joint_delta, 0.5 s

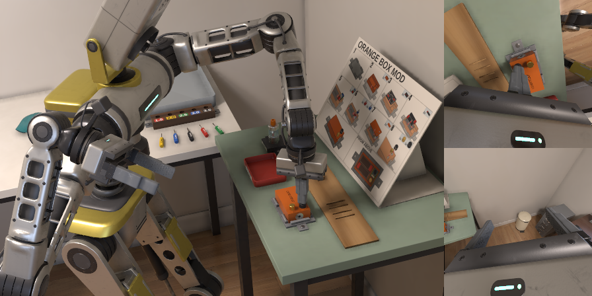R joints 3 67 70 140 -92 99 3, 310 -381 1251, 93 2 -37, 18 -90 39, 110. L joints 101 21 -116 95 -80 66 -23, 443 66 902, 0 -2 -100, -100 3 0, 0. Torso joints 416. Base. Camera 772 -1229 1910, -32 78 -54, 94 32 -9

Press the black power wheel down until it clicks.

R497504493497496494501500 L470488482488474482508501 T499 B500500500
